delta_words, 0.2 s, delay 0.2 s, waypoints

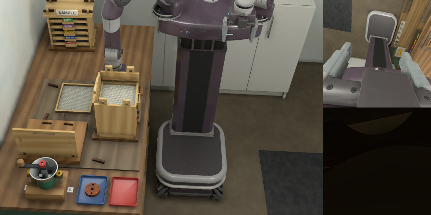R -158 1406 1479, 1 99 17, -100 0 4, 3. L 326 1044 1374, 0 100 0, -100 0 3, 94. Base. Camera 1457, 3 72 69, 100 -3 0

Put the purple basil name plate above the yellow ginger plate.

R right 55 up 23 near 1 tipaway 0 close 3 L right 1 tipaway 0 B500501500
